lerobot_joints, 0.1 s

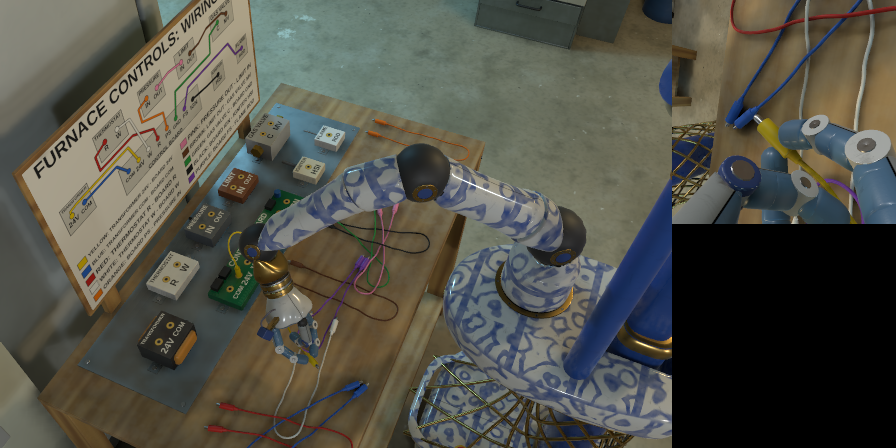R joints -29 49 -1 79 31 76 37, 421 337 920, -51 28 -81, 76 -30 -58, 17, tips 0 28 102, 10 -1 143, -11 -1 143. Torso joints 538. Base. Camera 126 877 2071, 26 -58 -77, -91 -41 1
{"j1.pos": -29.3, "j2.pos": 48.9, "j3.pos": -1.2, "j4.pos": 78.6, "j5.pos": 31.3, "j6.pos": 76.0, "j7.pos": 37.4, "grip.pos": 12, "thumb_x.pos": 0.0, "thumb_y.pos": 28.2, "thumb_z.pos": 102.2, "index_x.pos": 10.3, "index_y.pos": -1.1, "index_z.pos": 142.6, "middle_x.pos": -10.9, "middle_y.pos": -1.4, "middle_z.pos": 142.9, "t1.pos": 538.3, "forward.pos": 0.0, "left.pos": 0.0, "turn_left.pos": 0.0}

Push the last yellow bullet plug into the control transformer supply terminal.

{"j1.pos": -29.2, "j2.pos": 47.1, "j3.pos": -1.1, "j4.pos": 75.2, "j5.pos": 30.0, "j6.pos": 76.3, "j7.pos": 35.7, "grip.pos": 1, "thumb_x.pos": 0.0, "thumb_y.pos": 28.2, "thumb_z.pos": 102.2, "index_x.pos": -6.8, "index_y.pos": -3.2, "index_z.pos": 133.4, "middle_x.pos": 6.4, "middle_y.pos": -3.0, "middle_z.pos": 133.3, "t1.pos": 538.4, "forward.pos": 0.1, "left.pos": 0.0, "turn_left.pos": 0.0}
